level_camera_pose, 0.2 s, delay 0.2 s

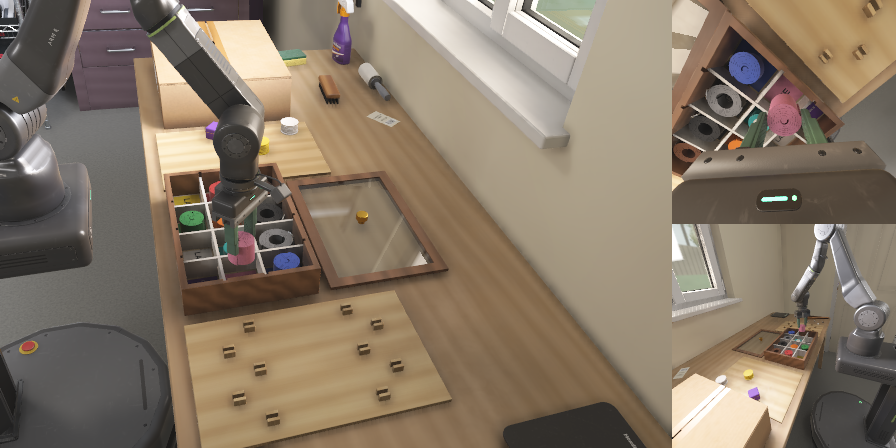R -121 725 856, 0 100 0, -43 0 -90, 47. Base. Camera 853, 5 62 78, 100 -8 0
R470681464500600500457500410047 B500500500

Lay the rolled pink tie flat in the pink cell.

R470686464500600500457500410045
